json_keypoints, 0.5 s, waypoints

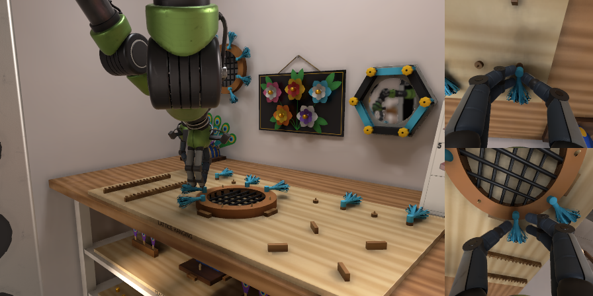R 422 143 812, -3 -1 -100, -90 -44 3, 22, tips 0 -20 145, 12 19 147, -12 19 147. L 619 423 783, 0 -3 -100, 6 100 -3, 6, tips 0 11 145, 12 -12 147, -12 -12 146. Base. Camera -181 -543 1048, 70 70 -17, 70 -71 -2
{"right": {"points": [425.1, 144.1, 931.7, 440.5, 152.3, 811.2, 402.9, 134.0, 812.4], "thumb": [0.0, -20.0, 145.2], "index": [11.5, 18.9, 146.8], "middle": [-11.5, 18.8, 146.9]}, "left": {"points": [619.0, 426.4, 902.6, 619.3, 435.9, 782.2, 617.8, 410.0, 783.0], "thumb": [0.0, 11.3, 144.8], "index": [11.5, -11.9, 146.8], "middle": [-11.5, -11.6, 145.9]}, "base": [0.0, 0.0, 0.000]}

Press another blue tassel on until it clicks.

{"right": {"points": [415.1, 129.3, 927.2, 430.6, 137.5, 806.7, 392.8, 119.0, 807.9], "thumb": [0.0, -19.9, 145.2], "index": [11.5, 19.4, 146.7], "middle": [-11.5, 18.9, 146.9]}, "left": {"points": [618.8, 426.1, 917.3, 619.0, 432.6, 797.1, 617.9, 412.6, 797.7], "thumb": [0.0, 3.6, 141.7], "index": [11.5, -2.9, 143.8], "middle": [-11.5, -7.0, 144.1]}}
